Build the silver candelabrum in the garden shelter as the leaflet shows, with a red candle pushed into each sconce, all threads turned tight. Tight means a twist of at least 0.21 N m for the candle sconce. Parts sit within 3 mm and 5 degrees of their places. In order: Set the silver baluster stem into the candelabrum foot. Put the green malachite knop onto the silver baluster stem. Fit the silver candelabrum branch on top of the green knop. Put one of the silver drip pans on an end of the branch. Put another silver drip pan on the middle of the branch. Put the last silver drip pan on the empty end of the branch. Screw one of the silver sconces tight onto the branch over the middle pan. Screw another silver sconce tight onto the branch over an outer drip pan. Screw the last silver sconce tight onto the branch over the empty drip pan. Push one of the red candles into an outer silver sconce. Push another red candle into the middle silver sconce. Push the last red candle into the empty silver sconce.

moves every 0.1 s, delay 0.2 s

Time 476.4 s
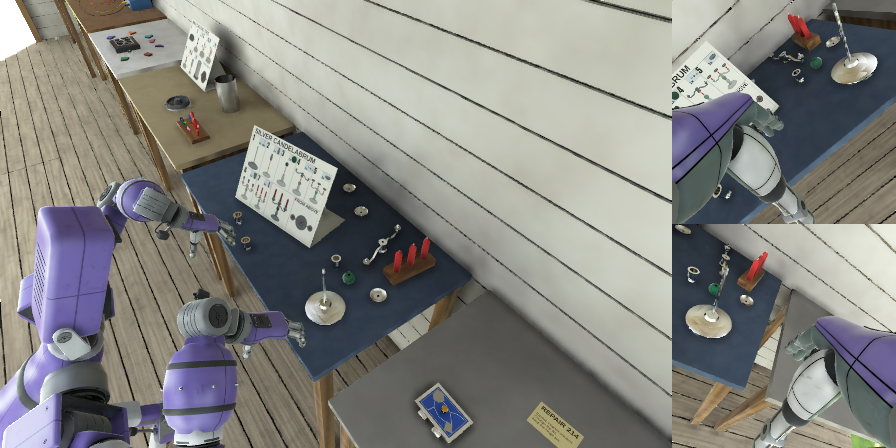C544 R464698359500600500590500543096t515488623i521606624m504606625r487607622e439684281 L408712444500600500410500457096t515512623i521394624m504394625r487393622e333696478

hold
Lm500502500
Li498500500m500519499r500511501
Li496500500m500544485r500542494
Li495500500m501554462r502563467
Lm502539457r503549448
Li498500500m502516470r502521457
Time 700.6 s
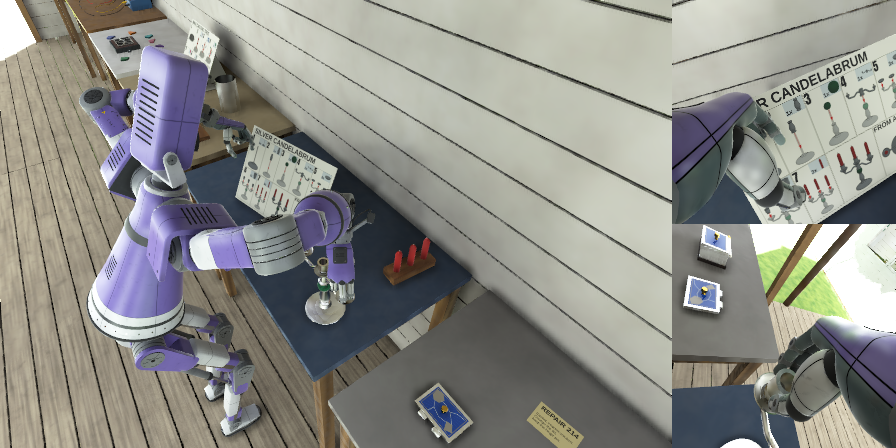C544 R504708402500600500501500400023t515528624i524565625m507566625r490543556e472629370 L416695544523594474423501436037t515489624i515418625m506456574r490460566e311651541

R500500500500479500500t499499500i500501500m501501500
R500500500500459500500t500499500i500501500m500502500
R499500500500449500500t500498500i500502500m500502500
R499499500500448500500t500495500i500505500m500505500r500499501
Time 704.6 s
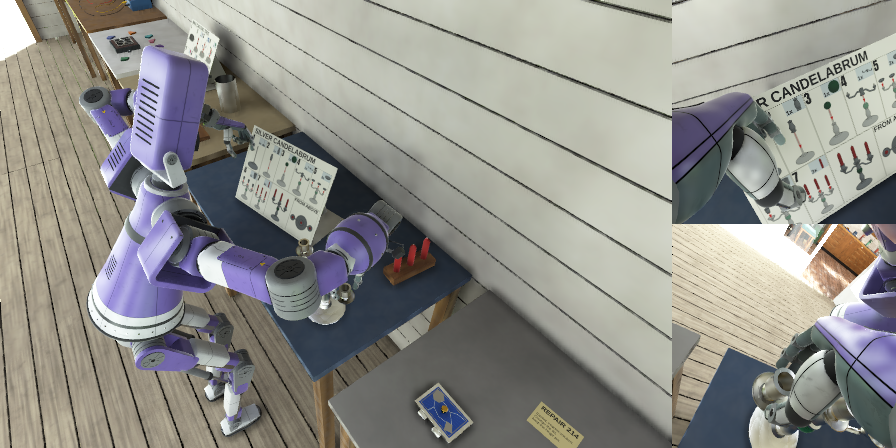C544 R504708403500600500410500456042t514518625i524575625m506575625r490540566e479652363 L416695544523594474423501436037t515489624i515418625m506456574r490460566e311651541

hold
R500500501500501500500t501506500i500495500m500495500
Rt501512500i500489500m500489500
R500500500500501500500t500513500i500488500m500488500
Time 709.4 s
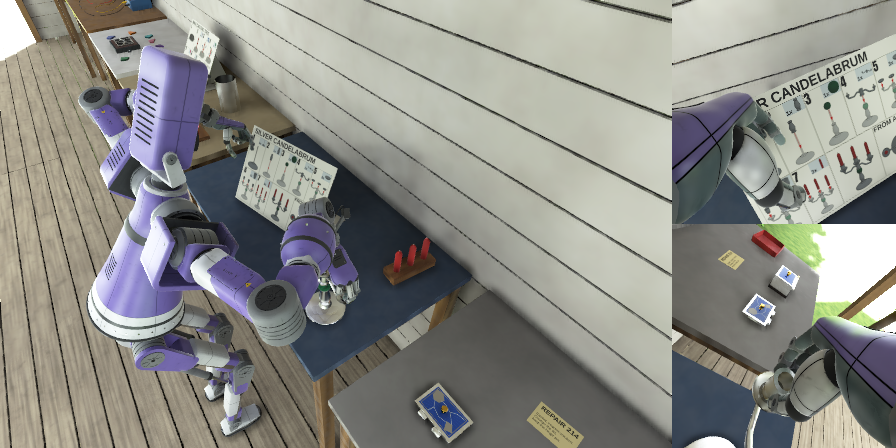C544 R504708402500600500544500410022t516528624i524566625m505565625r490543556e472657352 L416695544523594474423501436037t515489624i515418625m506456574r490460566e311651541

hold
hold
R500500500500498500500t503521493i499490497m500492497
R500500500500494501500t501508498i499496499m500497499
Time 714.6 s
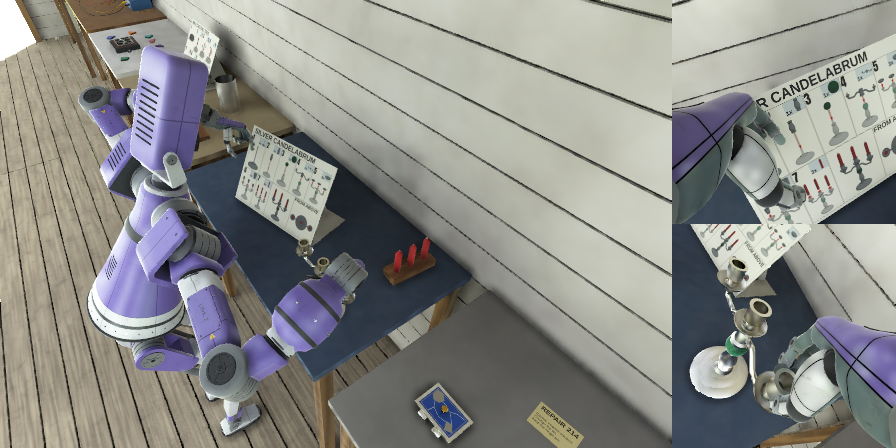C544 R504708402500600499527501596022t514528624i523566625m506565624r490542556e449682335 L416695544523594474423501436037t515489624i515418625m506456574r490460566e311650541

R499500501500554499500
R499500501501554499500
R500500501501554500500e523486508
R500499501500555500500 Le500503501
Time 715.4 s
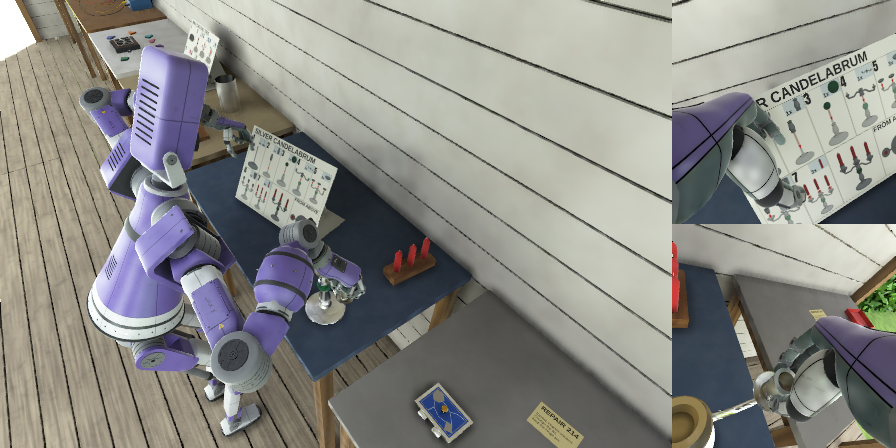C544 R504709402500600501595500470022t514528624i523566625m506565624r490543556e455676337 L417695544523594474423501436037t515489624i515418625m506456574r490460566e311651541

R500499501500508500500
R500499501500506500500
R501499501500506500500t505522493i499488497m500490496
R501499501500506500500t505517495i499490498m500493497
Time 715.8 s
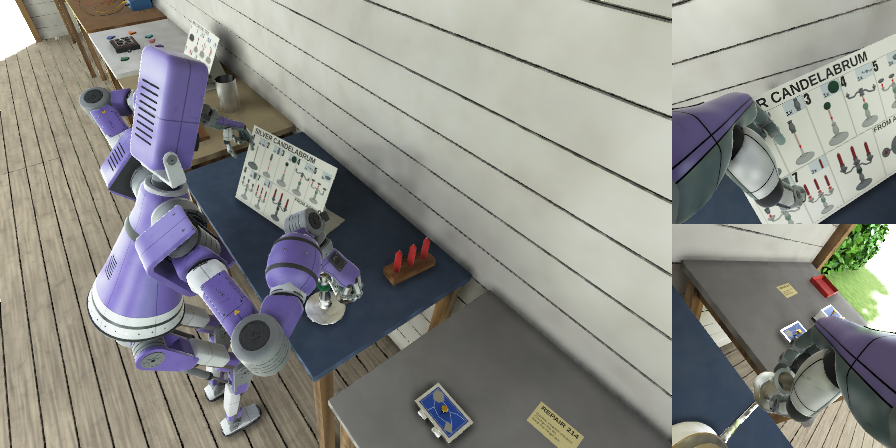C544 R504708402500600500584500446022t514528624i523566625m506565624r490543556e464670343 L416695544523594474423501436037t515489624i515418625m506456574r490460566e311651541

R500499501500506500500t505520494i498489497m500491497
R500500501500506500500t505523492i498488496m500490496
R500500502500506500500t504525491i498486495m500489495
R500500503500506500500e506494506
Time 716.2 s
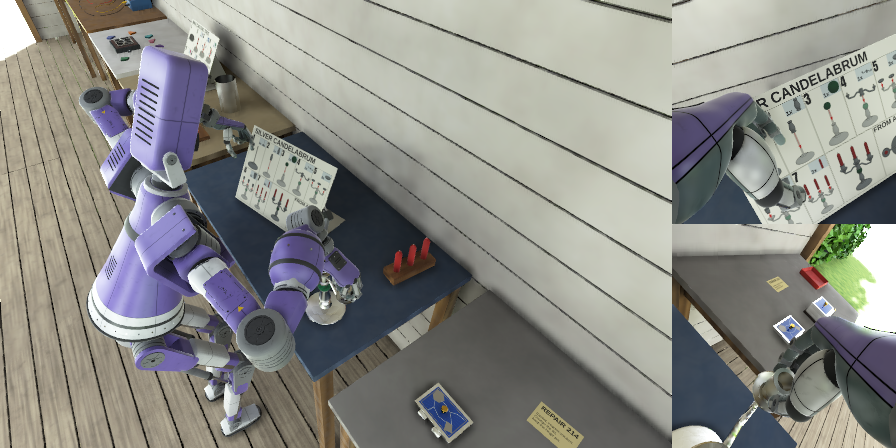C544 R504708402500600500579500438022t515528624i524566625m506565624r490543556e466669345 L416695544523594474423501436037t515489624i515418625m506456574r490460566e311651541

R500500502500506500500t505525491e506494505
R500500500500506500500e504496504
R500499499500506500500e502486503 Le500500499
R500499500500506500500
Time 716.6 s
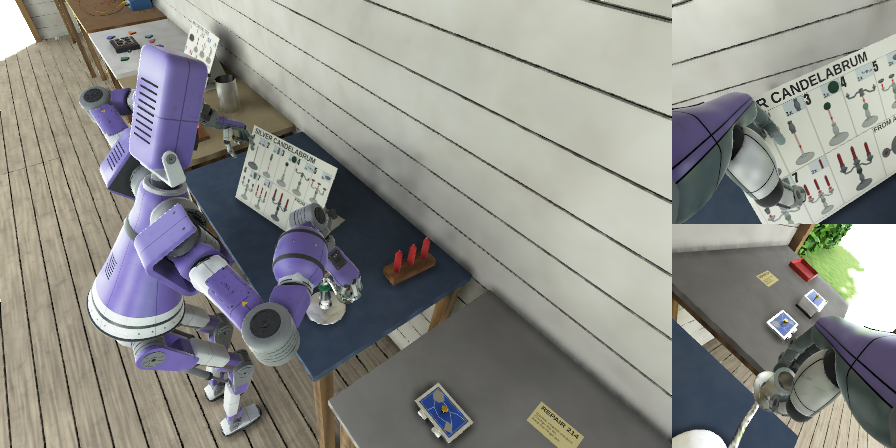C544 R504709402500600500573500431022t515528624i524566625m506565624r490543556e468667347 L417695544523594474423501436037t515489624i515418625m506456574r490460566e311651541

R500499500500507500500
R500499500500508500500
R500499500500507500500
R500500500500517500500e508481512
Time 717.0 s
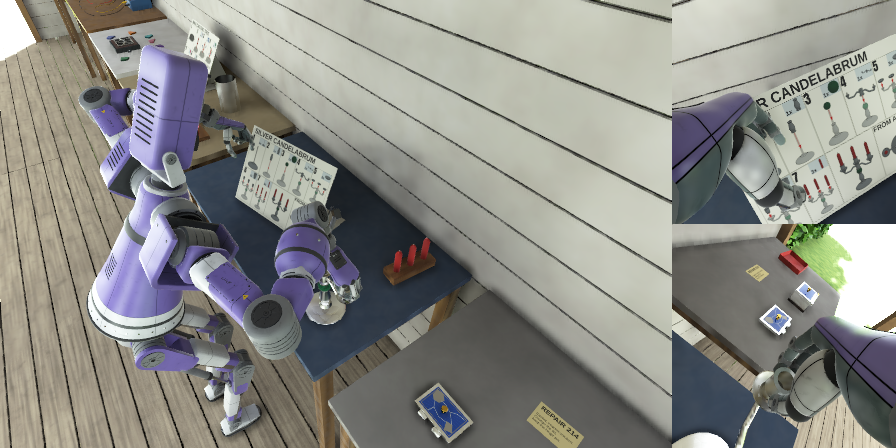C544 R504709402500600500566500425022t515528624i524566625m506565624r490543556e469663348 L416695544523594474423501436037t515489624i515418625m506456574r490460566e311651541

R500500500500536501500e515465525
R500499500500537500500
R501499500500520500500
R500499500500505500500
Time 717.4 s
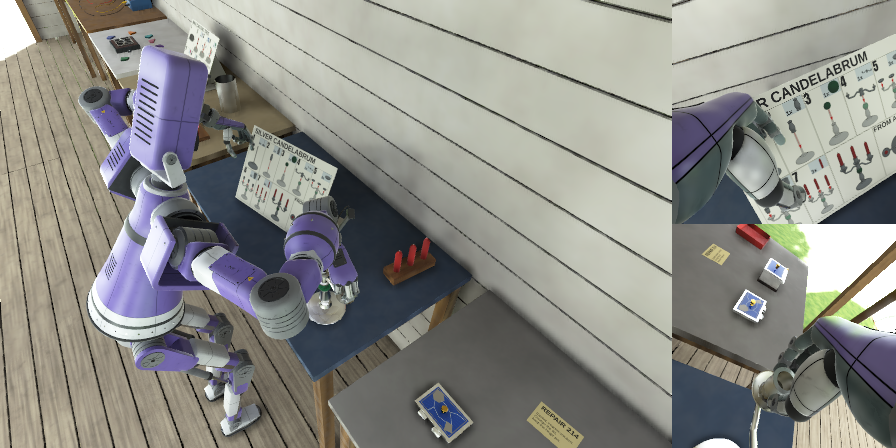C544 R504708402500600500535500406022t516528624i524566625m506564624r490543556e473654354 L416695544523594474423501436037t515489624i515418625m506456574r490460566e311651541

hold
hold
R501499499500499500500t501513496i499493498m500495498
R500500499500495500500t499500500i500499500m500499500
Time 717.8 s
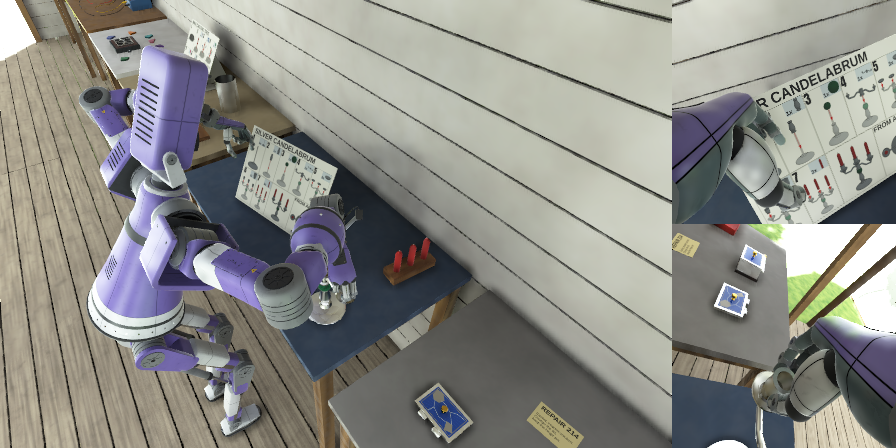C544 R504708402500600500526500403022t516528624i524566625m506564624r490543556e475651358 L417695544523594474423501436037t515489624i515418625m506456574r490460566e311651541

R500500500500476500500t500499500i500501500m500501500
R500500501500456501500t500499500i500502500m500502500
R500500501501447500500t500499500i500502500m500502500
R500500500501446500500t500498500i500502500m500502500e466560464
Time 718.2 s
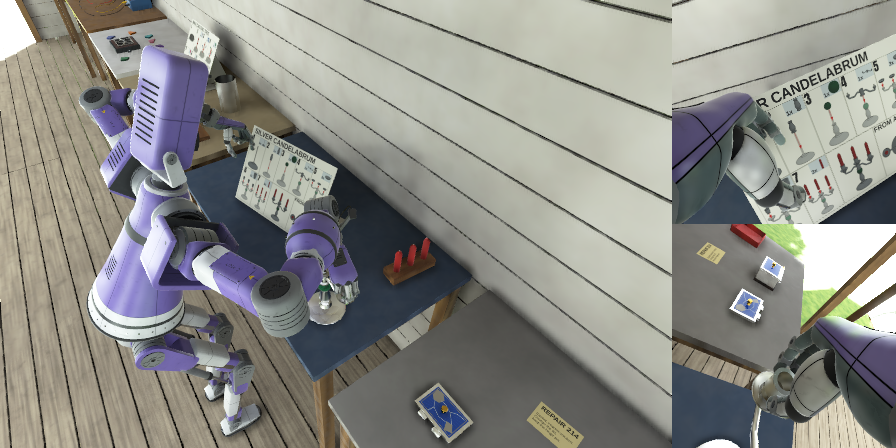C544 R504708402500600500549500413026t516526624i524568625m506566624r490543556e473654355 L417695544523594474423501436037t515489624i515418625m506456574r490460566e311651541

R500500500500445500500t500492500i500508500m500508500r500499504e458552467
R499501499499445499500t499493500i500507500m501510500r500499505e452535472
R499501498499446499500i499504500r500499505
R499499499500446500500m500501501r500499505
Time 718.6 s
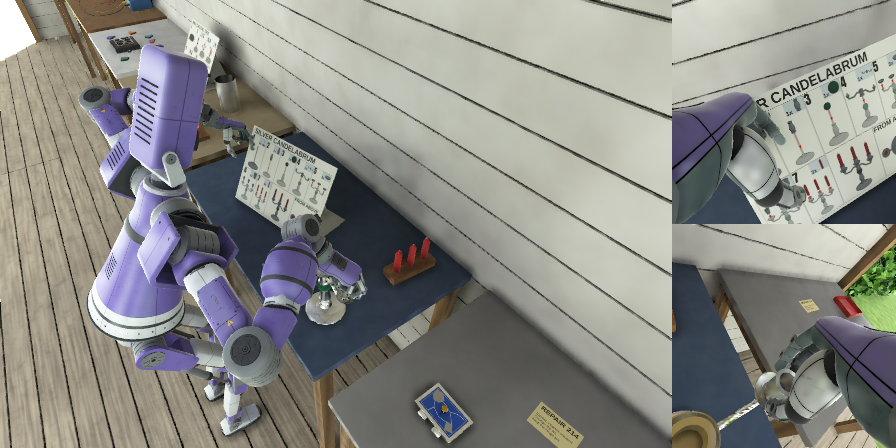C544 R504709403499600500597501476037t516521624i524574625m506572624r490542558e459676340 L417695544523594474423501436037t515489624i515418625m506456574r490460566e311650541

R500500500501446500500r500499505
R501501500501446500500r500499504
R500500500501445501500m500499500
R500500501501445501500
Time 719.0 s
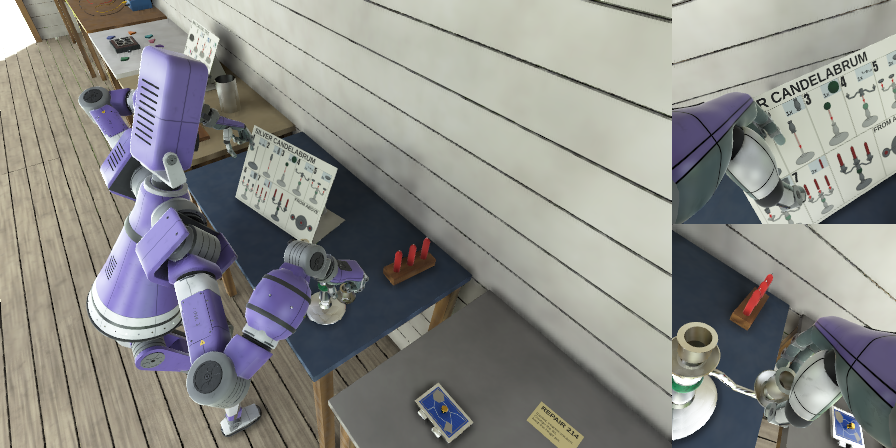C544 R504708402500600499585500553042t515518624i523576625m506576625r490541565e443685333 L416695544523594474423501436037t515489624i515418625m506456574r490460566e311651541

R500500502501445500500e523491508
R500500501500446500500
R501500501500445500500
R500501501500445501500
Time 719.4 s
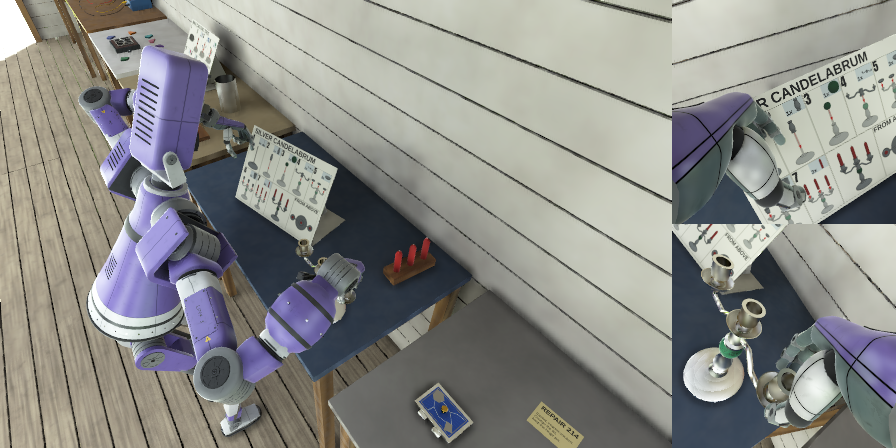C544 R504708402500600500519500598042t515518624i523576625m506575625r490540566e446683334 L416695544523594474423501436037t515489624i515418625m506456574r490460566e311651541

R500500501500446500500
R500500500499446500500
R500500500499445500500
R500501501499445500500
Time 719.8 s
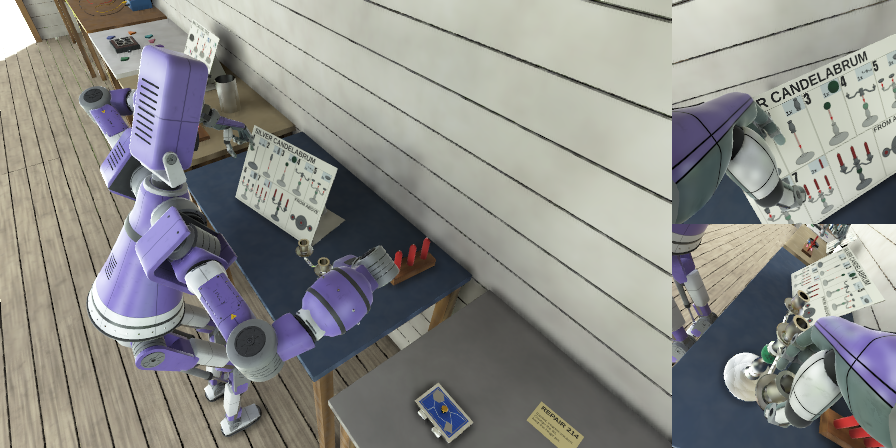C544 R504708402500600501442499581042t515518624i523576625m506575625r490540566e461672341 L417695544523594474423501436037t515489624i515418625m506456574r490460566e311651541

R500501501499445500500e527480530 Le500501500
R500500500499446500500
R501499500499447499500e515474526
R500501500499451499500e509467522
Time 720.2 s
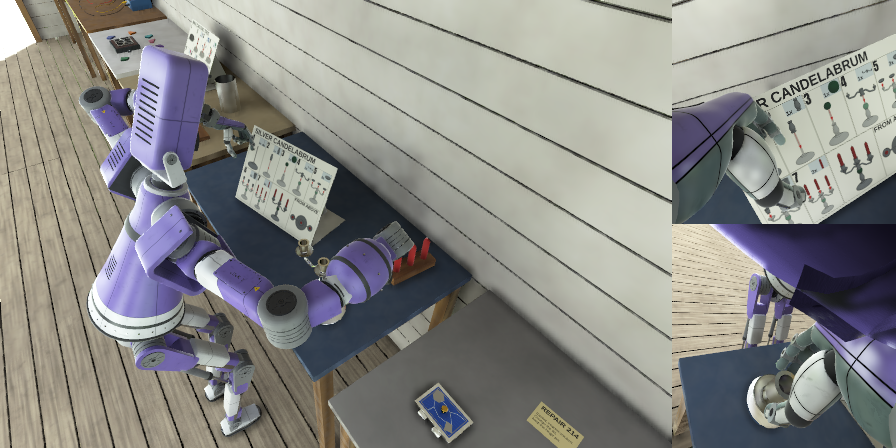C544 R504708402500600501401500513042t515518624i523576625m506575625r490540566e475663354 L417695544523594474423501436037t515489624i515418625m506456574r490460566e311651541

R500499499499468500500
R500500499499486500500
R500500500
hold
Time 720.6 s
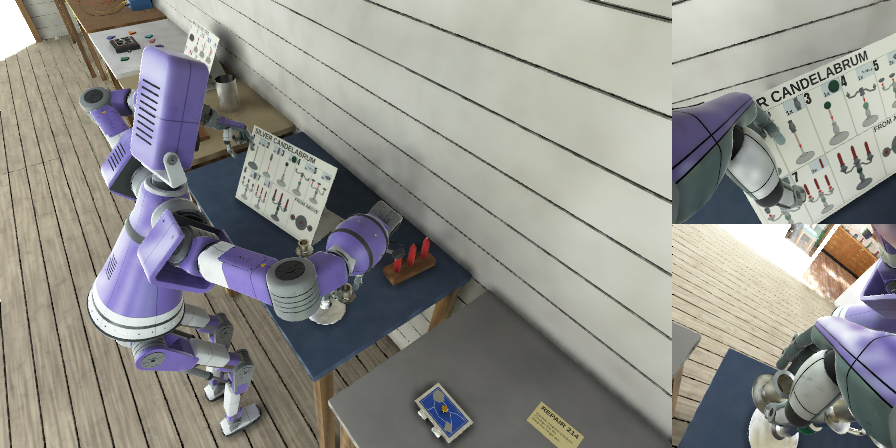C544 R504708402500600500410500456042t515518624i523576625m506575625r490540566e479653363 L416695544523594474423501436037t515489624i515418625m506456574r490460566e311651541

Rt500501500i500499500m500498500
R500500500500501500500t500507500i500493500m500493500
Rt500511500i500488500m500488500
R501500500500501500500t500511500i500488500m500489500
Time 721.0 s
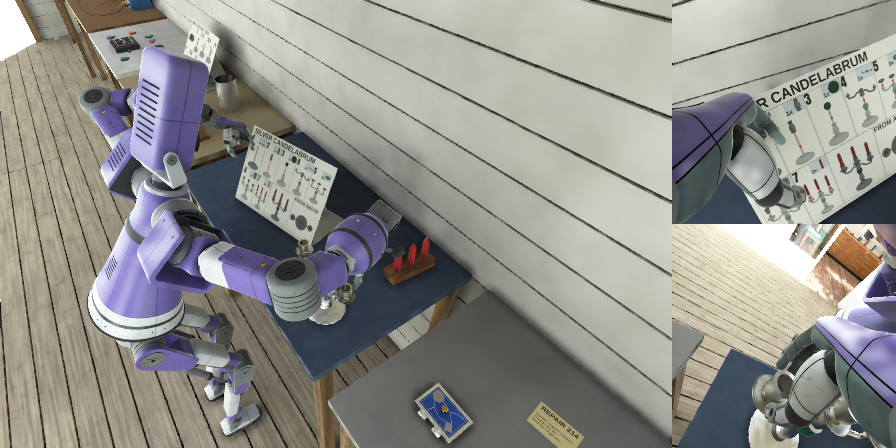C544 R504708402500600500411500455041t515519624i523575625m506574625r490540566e479653363 L416695544523594474423501436037t515489624i515418625m506456574r490460566e311651541

R501500500500502500500t500498500i500495500m500495500
R500500500500503500500t500503499m500499499
R500501500500507500500t501514496i499494498m500494497r500500498
R501501501500523500500t503525492i498489496m500489495r500500497e498510493
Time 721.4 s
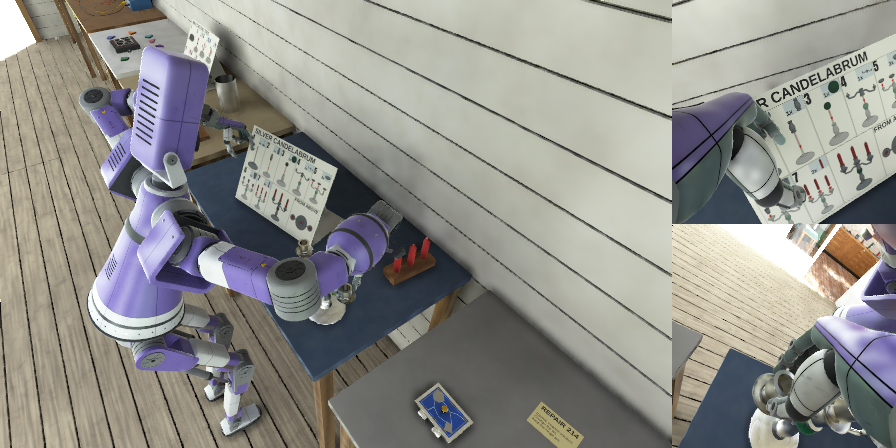C544 R504708402500600500409500458026t515524625i524565626m506565626r490540566e479653363 L416695544523594474423501436037t515489624i515418625m506456574r490460566e311651541

R501500501501541500500t504528490i498487495m500487494r500500497e493521483
R500500500501551500500t504527491i498486495m499486494r500500497
R500500499500553500500r500500497
R500500499500553500500r500500497
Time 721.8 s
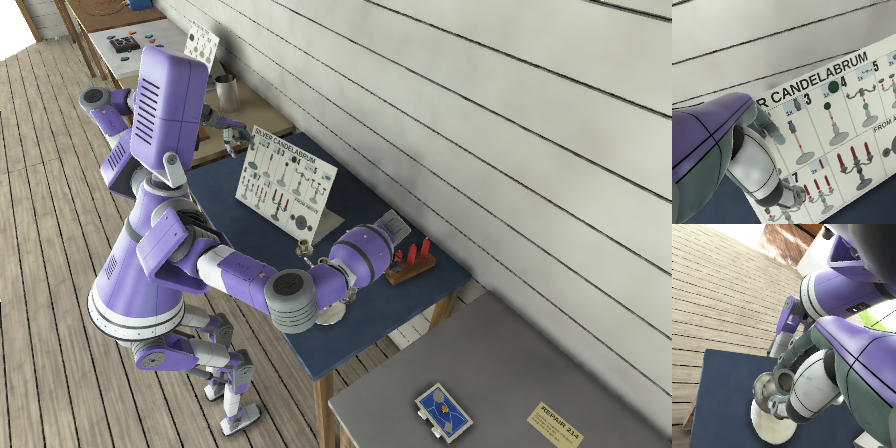C544 R505709403500600500400500500022t515527624i524565625m507564625r490540563e478658359 L417695544523594474423501436037t515489624i515418625m506456574r490460566e311651541

R500500500500552500500r500500497
R500500500501553500500
R499500499501553500500m500488495r500501498
R499499499500554499500
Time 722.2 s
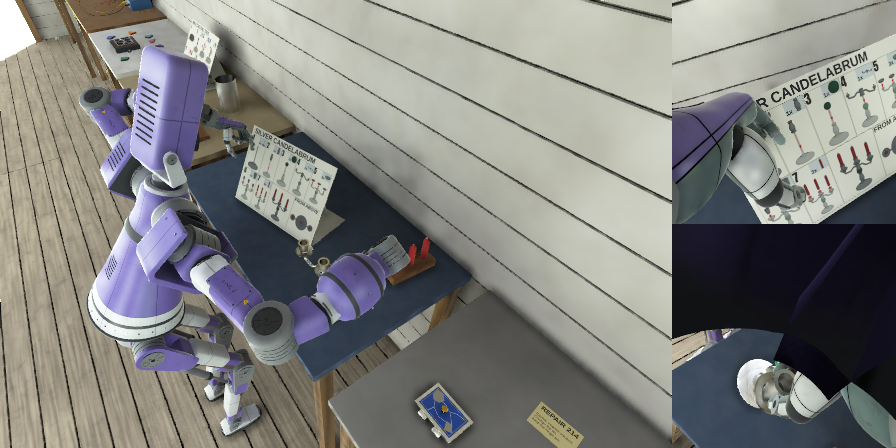C544 R505709403500600499430500571022t514527624i524564625m505563625r490540559e469667347 L417695544523594474423501436037t515489624i515418625m506456574r490460566e311651541

R499500499500553499500t504525492r500501498
R499500499501553500500
R499500500501554500500
R499500500500553499500t504524492i498487496r500502499
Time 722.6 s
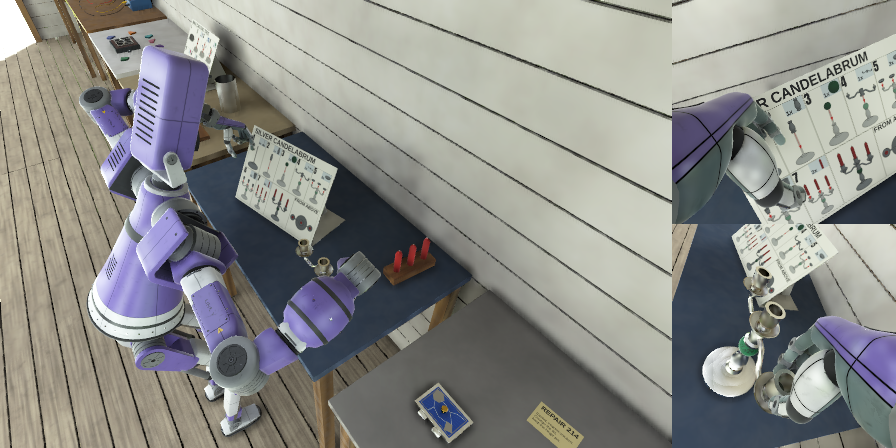C544 R505709403500600500503500600022t514527624i524564625m506564625r490542557e453679337 L417695544523594474423501436037t515489624i515418625m506456574r490460566e311651541

R499500500500553499500e480505493
R499500500500553500500
R499500500500554500500e505495500
R499500501499553499500t504523493m500488495
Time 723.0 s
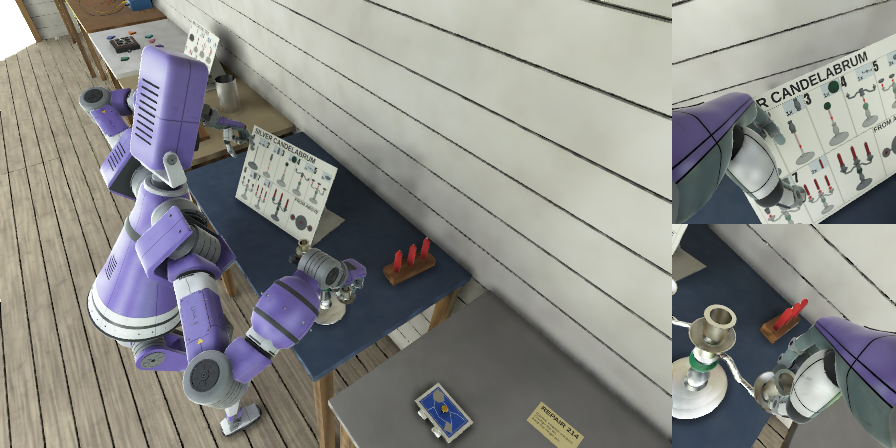C544 R505709402499600500575500567022t514527624i524565625m506564625r490543555e442683332 L417695544523594474423501436037t515489624i515418625m506456574r490460566e311651541

R499500501499554499500
R499500501500554500500
R499500501499553500500
R499499502498537499500
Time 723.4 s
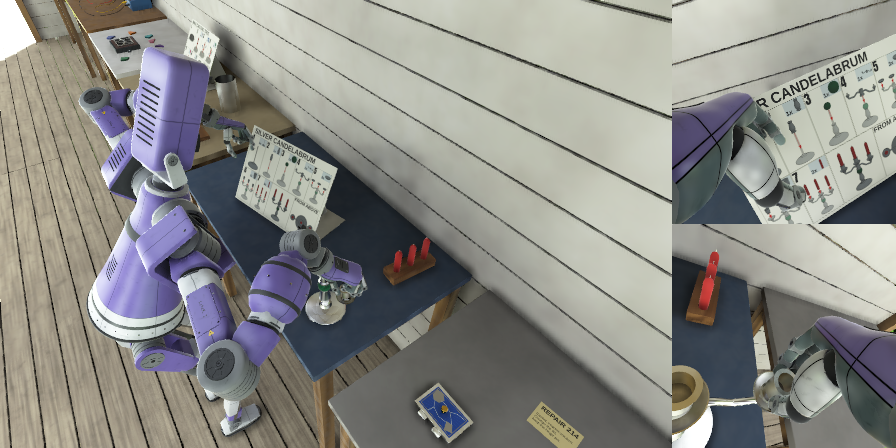C544 R505709402499600501600501492022t515527624i524565625m506564625r490544555e449678334 L417695544523594474423501436037t515489624i515418625m506456574r490460566e311651541

R500499502498519499500
R500500501499510500500
R499500501499508500500
R499499501499507500500
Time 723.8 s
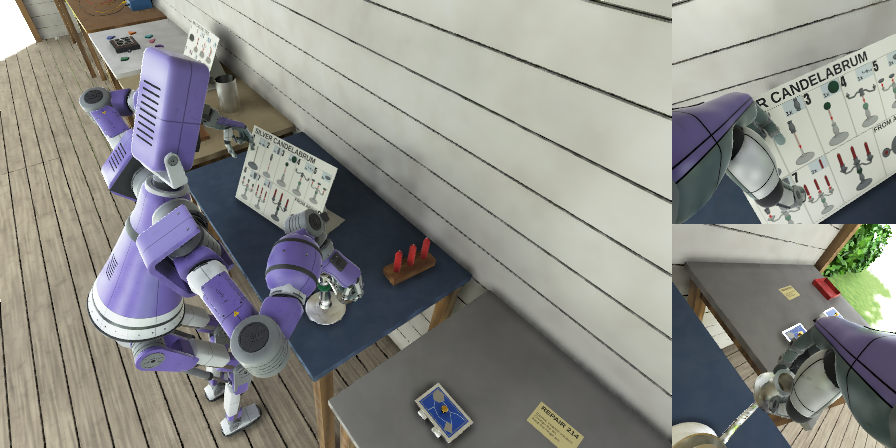C544 R505709402501600500585500447022t514527624i524564625m506564625r490544555e463671343 L417695544523594474423501436037t515489624i515418625m506456574r490460566e311651541

R500500501500507500500
R499500501500507500500e506494506
R499500502500507501500t505522493
R500500502500507501500e507493507
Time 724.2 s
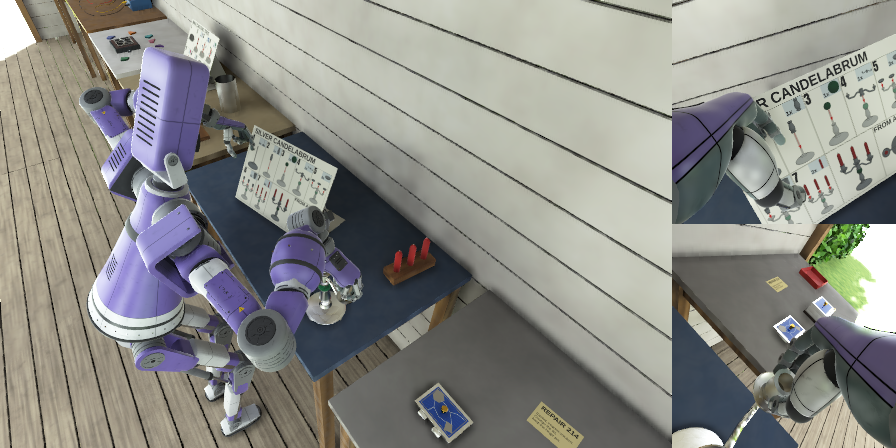C544 R505709402501600500578500438022t514527624i524565625m506564625r490544555e466670345 L417695544523594474423501436037t515489624i515418625m506456574r490460566e311651541

R500500501499507500500e505486505 Le500499500
R500500501499507500500
R500500501500508500500
R499499501500508500500e504487506 Le500500499
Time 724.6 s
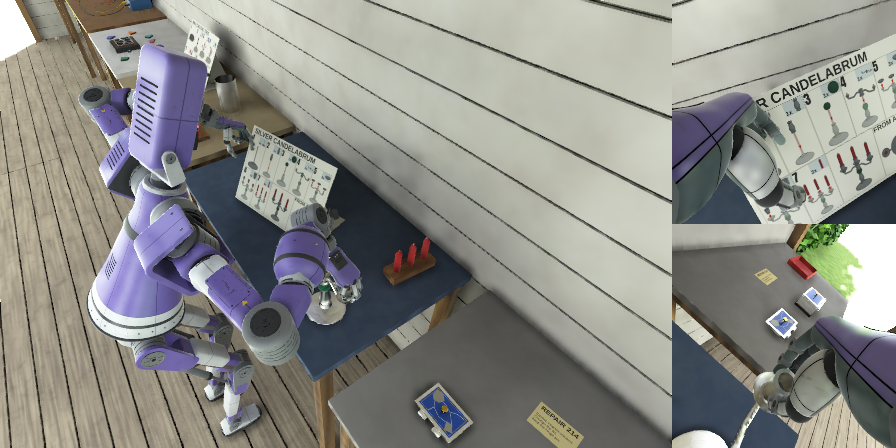C544 R505709402500600500572500430022t515527624i524565625m506564625r490544555e468667347 L417695544523594474423501436037t515489624i515418625m506456574r490460566e311650541

R499500501500507500500
R500500501500519500500e509477514
R500500501499538501500e517464527
R500499501499536500500t503523492
